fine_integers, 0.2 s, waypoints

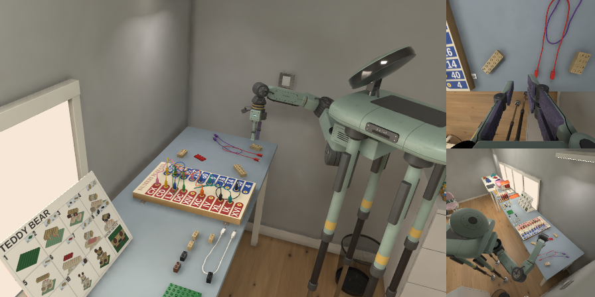R 664 98 935, -10 12 -99, 48 -86 -15, 26. Base. Camera -531 1322 1749, 67 -57 -47, -62 -78 7
66428,9780,93464,-29050,-7572,1011,2634,0,0,0

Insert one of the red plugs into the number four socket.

67855,6745,86464,-31006,-5313,3814,2634,11,-23,0
